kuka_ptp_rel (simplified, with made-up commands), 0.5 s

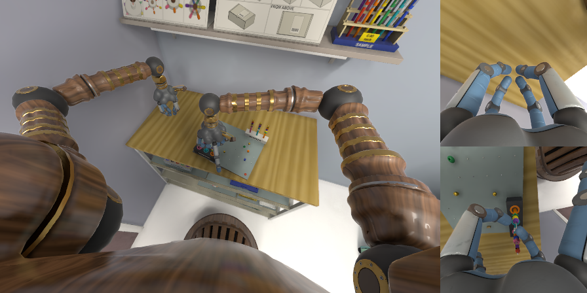R joints 10 83 -99 108 81 -83 -15, 509 134 966, -1 0 -100, -40 92 0, 19, tips 0 -19 163, 145 0 159, 0 19 163, -145 0 159. L joints 61 84 -98 89 84 -81 101, 715 444 961, 0 0 -100, -32 -95 0, 19, tips 0 20 179, 20 0 179, 0 -19 179, -19 0 179. Torso joints 388. Base. Camera 106 17 1619, 53 10 -84, 19 -98 0

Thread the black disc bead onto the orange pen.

R: PTP_REL {A1 6.32, A2 4.07, A3 3.86, A4 4.40, A5 4.77, A6 -2.68, A7 -2.73}
R: SET_ring({ring_x -0.6, ring_y 0.0, ring_z -1.3})
L: PTP_REL {A1 -0.03, A2 0.02, A3 0.00, A4 0.03, A5 0.00, A6 -0.02, A7 0.06}
L: GRIP(19.1)
